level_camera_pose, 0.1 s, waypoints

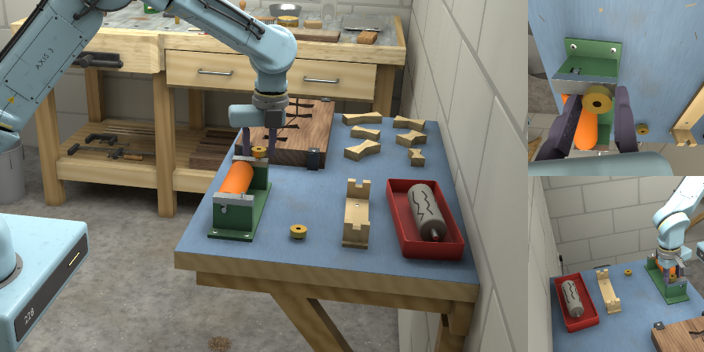R 24 480 1174, 0 100 1, 99 0 16, 38. Camera 571, 1 42 91, 100 -3 0
R506620544500600501599500516038

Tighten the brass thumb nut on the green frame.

R503620547500600501550499587038
